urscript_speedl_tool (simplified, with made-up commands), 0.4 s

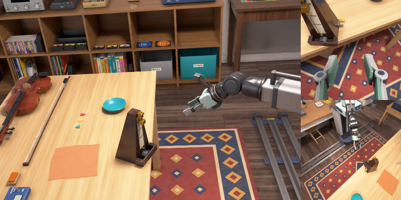R 93 802 1152, -68 65 34, 42 -4 91, 45. Camera 1011, -4 55 84, 100 8 0

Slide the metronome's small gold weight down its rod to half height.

speedl(in_tool([0.038, -0.181, 0.118, -0.07, 0.31, 0.13]), a=5)
rq_move(137)
